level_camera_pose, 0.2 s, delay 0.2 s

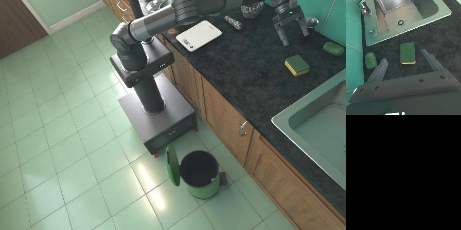R 407 740 802, 32 65 -69, -91 0 -42, 93. Camera 1722, -16 83 53, 98 19 0
R602685450532565431409500458093

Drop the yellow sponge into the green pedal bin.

R604701441536565433412500453093
